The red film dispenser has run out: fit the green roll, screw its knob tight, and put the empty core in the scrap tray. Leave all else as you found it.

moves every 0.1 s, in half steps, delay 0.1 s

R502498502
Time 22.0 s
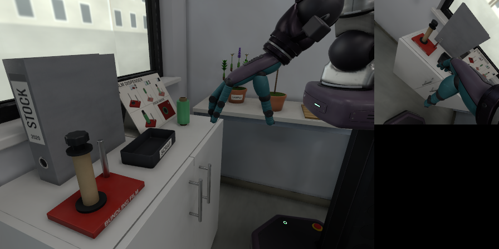C521 R529538356500600500402500520096t515488623i521606624m504606625r487607622l472604602e598423400

R502494502
R502484502e500486500
R502470502e498472498
R502454502e498456500
R502440502e504446502
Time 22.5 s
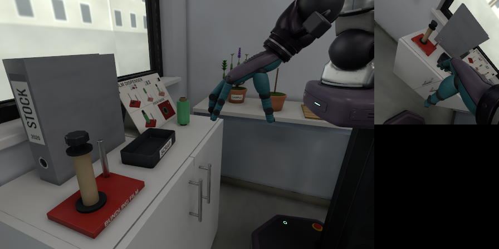C521 R529536356500600500402500520096t515488623i521606624m504606625r487607622l472604602e598421400

R502434502e506442504
R502434500e504442502
R502440500e500444500
R502444500e500444500
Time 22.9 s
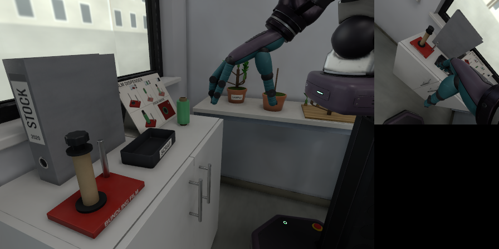C521 R529526356500600500402500520096t515488623i521606624m504606625r487607622l472604602e599413400

R502444502e500446500
R502444502e500446500
R502446502e498446500
R502446502e498446500
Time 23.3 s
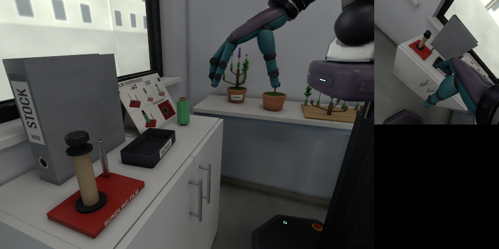C521 R529517356500600500402500520096t515488623i521606624m504606625r487607622l472604602e599404400

R502446502e498446498
R502444502e500444500
R504446502e498446498
R504454502e492448495
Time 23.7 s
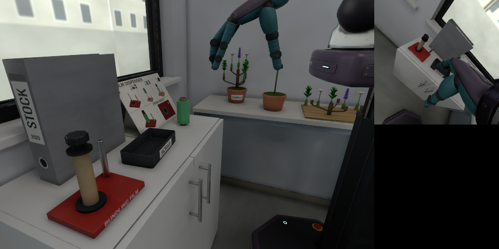C521 R529508356500600500402500520096t515488623i521606624m504606625r487607622l472604602e599395400

R502468502e490460493
hold
hold
hold
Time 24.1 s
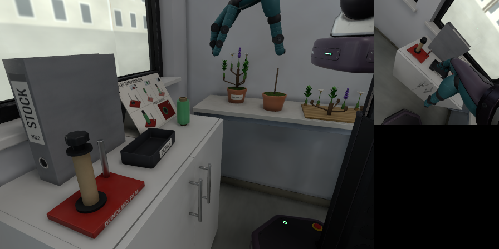C521 R529503356500600500402500520096t515488623i521606624m504606625r487607622l472604602e598388400

hold
B501502500
B504509500
R502498500 B509520500
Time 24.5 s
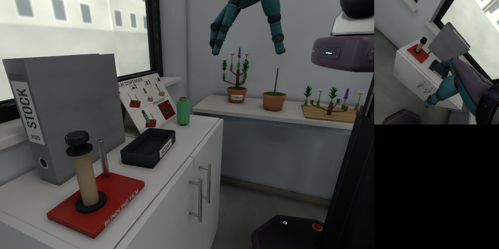C521 R529502355500600500402500520096t515488623i521606624m504606625r487607622l472604602e598388399

B514532500
B519542500
B523550500
B525555500
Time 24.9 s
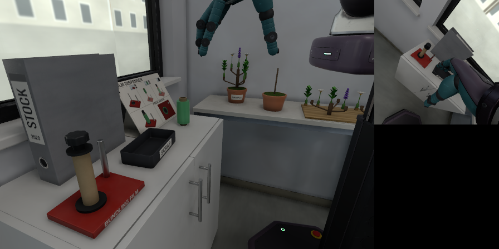C521 R520502342500600500402500520096t515488623i521606624m504606625r487607622l472604602e590388389

B526559501
B527560501
B527559500
B525556500
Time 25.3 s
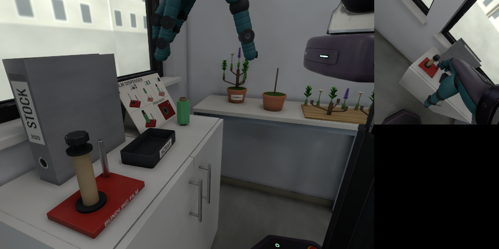C521 R504502320500600500402500520096t515488623i521606624m504606625r487607622l472604602e574388367

B523551500
B520544500
B516535500
B511525500
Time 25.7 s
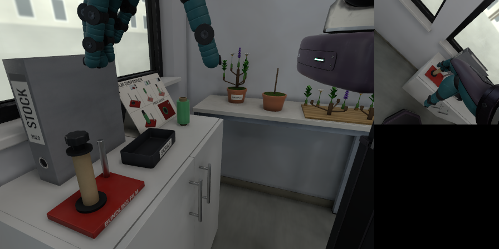C521 R490503301500600500402500520096t515488623i521606624m504606625r487607622l472604602e561387347

B506513500
hold
hold
hold
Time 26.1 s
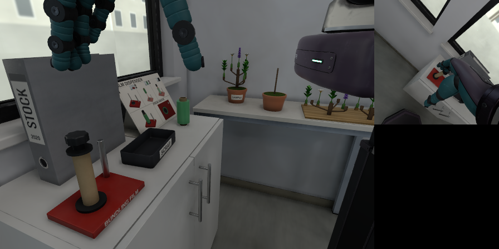C521 R487502297500600500402500520096t515488623i521606624m504606625r487607622l472604602e556387341

hold
hold
hold
hold
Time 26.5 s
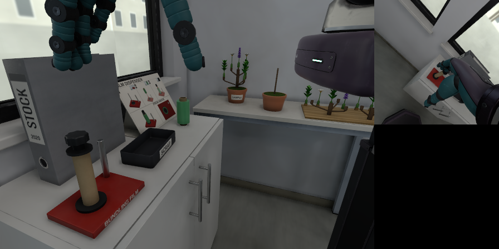C521 R487502297500600500402500520096t515488623i521606624m504606625r487607622l472604602e556388341

hold
R489508517t500511501i500489501m500488500r500488500l500491504
R472518534
R450532559t500514501i500487500m500488500r500489500l500493503
R433540578t500512500i500489500m500488500r500489500l501493503
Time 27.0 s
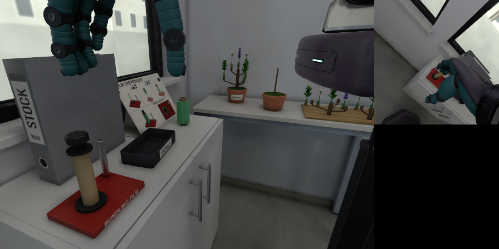C521 R485504300500600500402500520082t515498624i521595625m504595625r488596622l472596606e555388341

R422546589t500505500i500498500m500498500r500494500
R417550597t501516500i500492501m500495500r500493500l500493502
R417550599t500503500i500498500m500499500
R417550599t500515499i500491500m500494500
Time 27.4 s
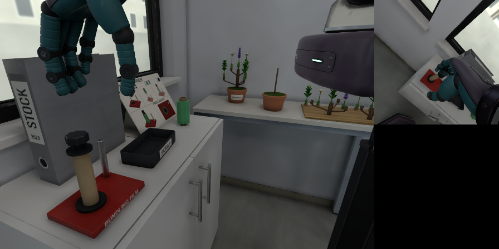C521 R472512314501600500402500520060t516512625i521586626m504588625r488587622l472588609e547391342

R417550599t499496500i500500499m500497500
R417550597
R419550595t500492500i500503500
R424546591e433544512
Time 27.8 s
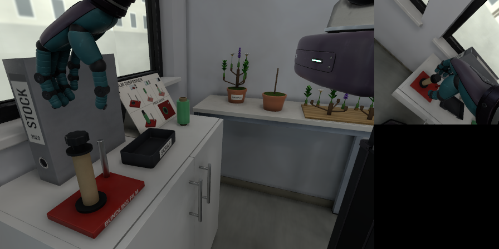C521 R458520329501600500402501520058t515511625i521584625m504585625r488585622l472587609e536396344

R437538576500500502500
R454526555
R472516534
R485508521
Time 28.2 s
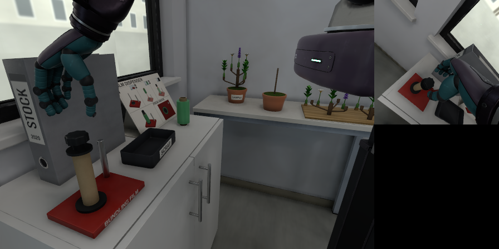C521 R448527341500600500402500520061t515509624i521585626m504585625r488585622l472587609e526402346

hold
hold
hold
R502498502
hold
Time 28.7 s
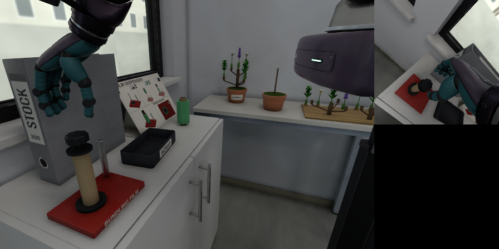C521 R446528342500600500402500520061t515509624i521585626m504585625r488585622l472587609e524404346

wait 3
R504496502
hold
hold
R504498502
hold
hold
R504500502500516500500t500503500i500497500m500497500r500497500l500497500
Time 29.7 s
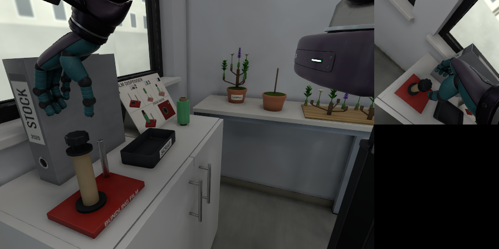C521 R446527342500600500402500520061t515509624i521585626m504585625r488585622l472587609e525403347

R504504502500536500500t500509500i500496500m500498500
R504506502500560500500t500503500i500497500m500497500
R504510500500580500500t500511499i500495499m500496499
R506512500500592500500t500498500i500500499m500499500
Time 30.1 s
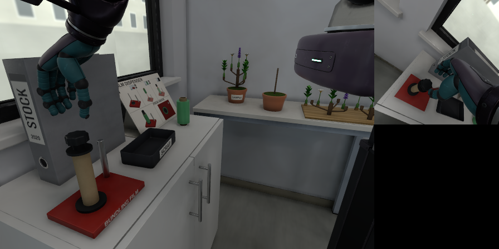C521 R446528343500600500408500540052t515514624i521581626m504582625r488582622l472584609e524404345

R508512501500598500500i500501500
R508512501500600500500
R508512501500602500500
R506512500500602498500e458554471
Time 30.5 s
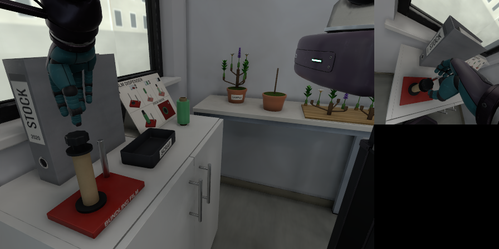C521 R447530343499600500443500582053t515513624i521581625m504581625r488582622l472584609e520409340

R506512500500602498500t500499500
R506512500500600498500
R506512500500600500500
R506516500500600500500
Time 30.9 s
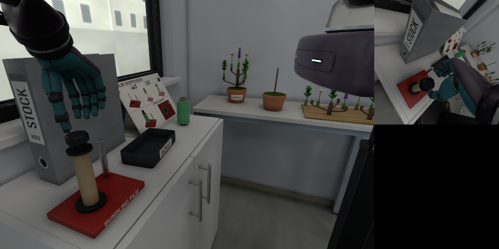C521 R447532343500600500496500600054t515512624i521581625m504581625r488582622l472584609e513418336

R504520500500596500500e446578530
R504528500500590500500e442584554
R504536504500582500500e446586563
R504538504500570500500e456580553
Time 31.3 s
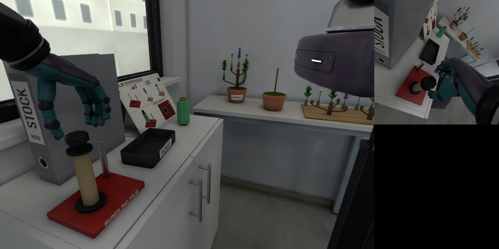C521 R447536342500600501548500588054t515512624i521581625m504581625r488582622l472584609e504430339

R504536504498554500500e467566542
R504524502498534500500e478546529
R502512502498518500500
hold
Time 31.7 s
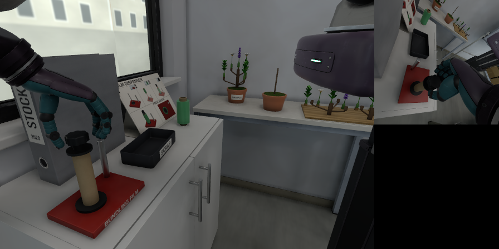C521 R448541343500600500571500570054t515512624i521581625m504581625r488582622l472584609e499440347

R502500502500502500500
hold
hold
Rt500512500i500488500m500488500r500488500l500487500
R502498500
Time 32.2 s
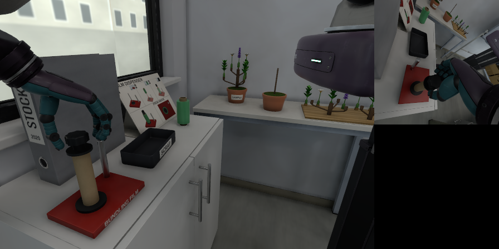C521 R448542343500600500572500569054t515512624i521581625m504581625r488582622l472584609e498442348

Rt500511500i500488500m500487500r500488500l501488500
Rt500502499i500501499m500501499r500496500l501497500
Rt501515496i500495498m500501498
Rt502528492i499489497m500497498l500501500
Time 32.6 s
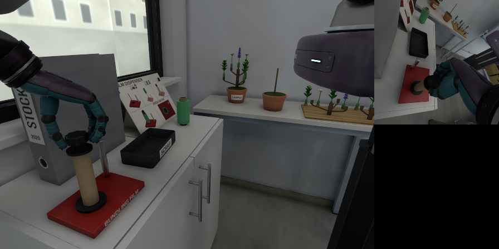C521 R447542342500600500572500569037t515518625i521571626m504569626r488569622l473570609e498442348

Rt503533489i499485496m500494498
Rt503531490i499484496
R506496504t503533489i499481495m500492498r500497500l500497500
hold
R506496504500496500500
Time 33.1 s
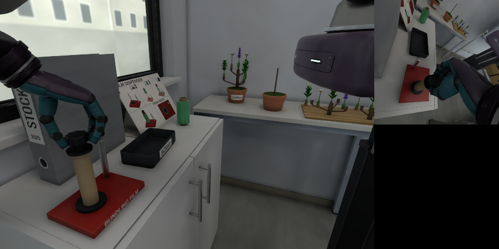C521 R447542342500600500572500569034t515522624i521571625m504569624r488567622l473570609e498442348

R506498504500490500500i500481495
R506498504500480500500
R506498504500472500500
R504498504500462500500
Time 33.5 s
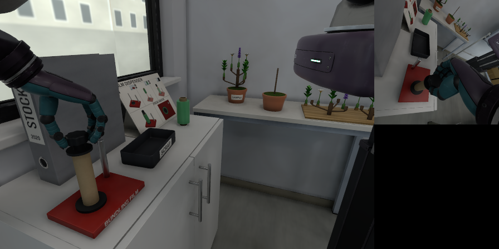C521 R447542342500600500568500574034t515521624i521571625m503569624r488566622l473568609e498441347

R504498504500456500500
R504498502500452500500
R504498502500454500500
R504498502500462500500
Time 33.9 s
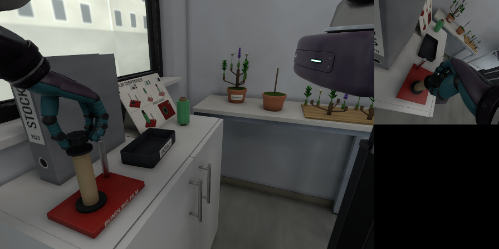C521 R447542342500600500548500587034t515521624i522571625m503569624r488566622l473568609e500437347

R504498502500476500500
hold
hold
hold
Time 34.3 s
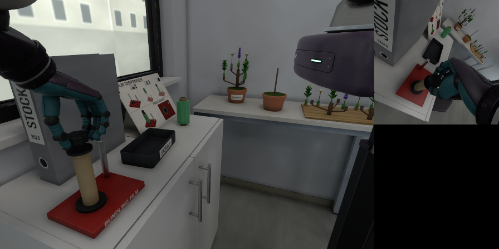C521 R447542342500600500536500593033t515522624i522571625m503569624r488566622l473568609e501434347

R504498504500484500500
R504498504500464500500
R504498504500436500500e520460495
R504498504500412500500t502533489m501492497
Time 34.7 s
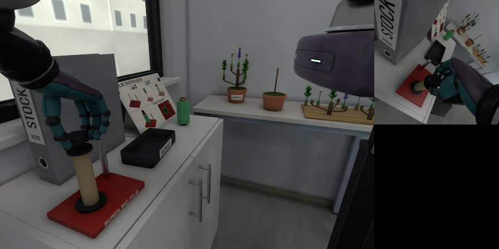C521 R447542342500600500526500597033t515522624i522571625m503569624r488566622l473568609e502433347

R504496504500390502500
R504496502500374500500
R504496502500364500500
R504496502500360500500
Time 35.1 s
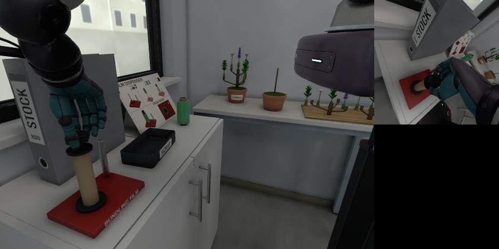C521 R447542343500600500467500594033t515522624i522571625m504569624r488566622l473568609e507424347

R504496502500360500500
R504496500500362500500
R506498500500366500500e525474578
R506498500500368500500
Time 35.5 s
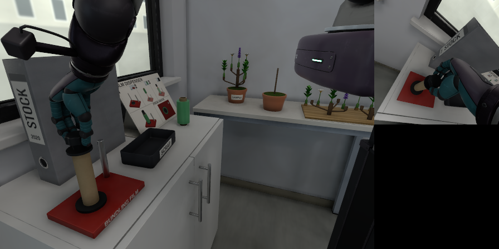C521 R447542343500600500411499545033t514521624i522571625m504569624r488566622l473568609e513415353

R508498501498368498500
R508498501498364498500
R508498501500362500500
R508496503500360502500e512570651
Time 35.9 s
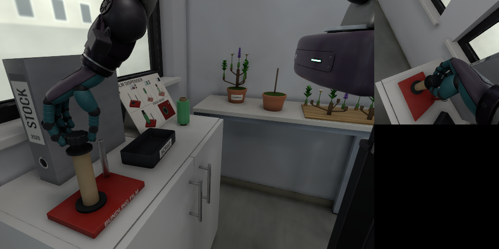C521 R447542342501600500404501473033t513522624i522571625m504570624r488566622l473568609e515415373

R508496503498360502500t506532490m501490497
R506498502498358500500
R506498502498358500500
R506498502500360500500
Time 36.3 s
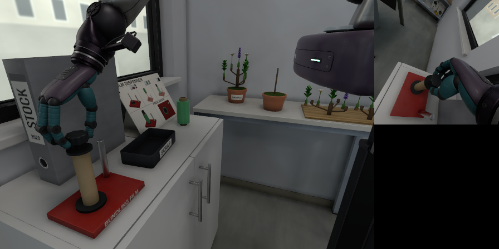C521 R447541342500600500451500413034t513522624i522571625m504570625r488566622l473568609e516427393

R508498503500368498500
R508498503500376498500
R508494503500398498500
R508492503500422498500
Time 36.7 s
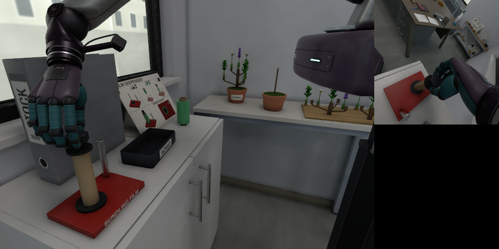C521 R447541342499600500522500403034t513522624i522571625m504570625r488566622l473568609e509440393

R508490503500452498500
Rt507532489m500489496
hold
hold
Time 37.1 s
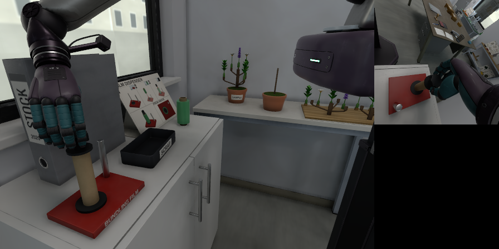C521 R447541342500600499548499412033t513522624i522571625m504570625r488566622l473568609e504446388

hold
hold
R506494502502504500500t506524493i499485496m501492497
R506498502502512500500t502508499i499495499m500497499
R506498504502530500500t500499500i500501500m500501500r500501500l500501500
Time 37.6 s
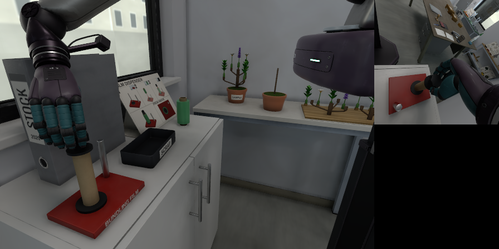C521 R447541342500600500548500412034t513522624i521571625m504570625r488566622l473568609e504446388

R506498504500550500500t500497500i500503500m500503500r500504500l500504500
R504498504500576500500t501496500i501505500m500505500r500506500l500506500
R502500502500600500500t502493500i500508500m500507500r500511500l500510500
R500498502500618500500t502495500i500504500m500506500l500509500e552428530
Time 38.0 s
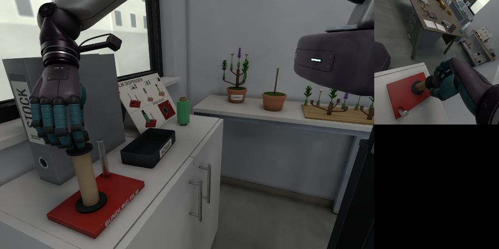C521 R448541343500600500522500402042t513518624i522576625m504575625r488571622l473573609e507443392

R502498502500630500500t502498500i499501500m500502500
R502496502500638502500t501501500l500502500
R504498502500640502500i500499500
R504498504500642502500
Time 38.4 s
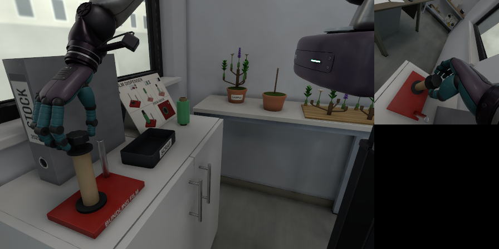C521 R447541342501600500454501411048t515515624i521578625m504579625r488578622l472580609e515431395

R504498504500640502500
R504498504500640502500e491428359
R504496506500640502500e488438327
R503496508502634502500e488454313
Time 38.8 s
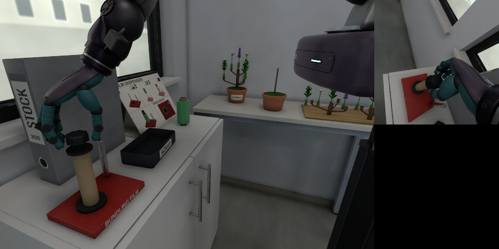C521 R447542342501600499405501468048t515516624i521578625m504578625r488578622l472580609e516419381

R501494508504628502500e493474329
R501494508504626502500e491496367
R504494506502630500500e484518411
R508498507502636498500e471536448
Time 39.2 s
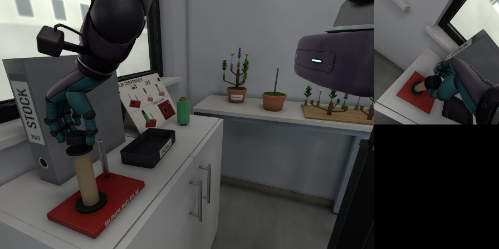C521 R446541342499600499408499538048t515516624i521578625m504578625r488578622l472580609e514413356

R512500505500640496500
R512500501500640496500
R512500499500640496500
R510500499500640498500
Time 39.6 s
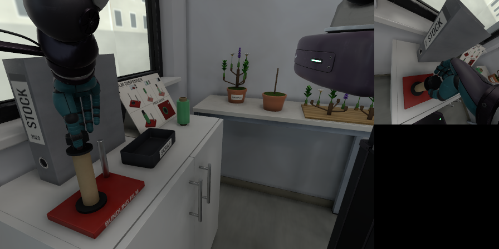C521 R446541343499600499459500591048t514515624i521578625m504578625r488578622l472580609e510420348

R510498499500640498500
R508498501500634498500
R508498501500626496500
R506498500500606496500
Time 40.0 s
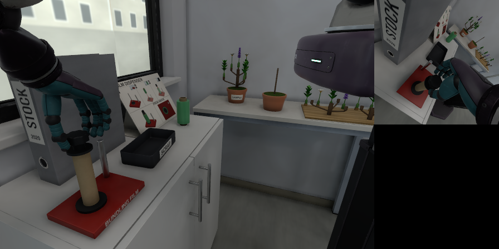C521 R447541343499600500533500594048t515515624i521578625m504578625r488578622l472580609e502432346

R506498500500580498500
R506498500500552498500
hold
hold
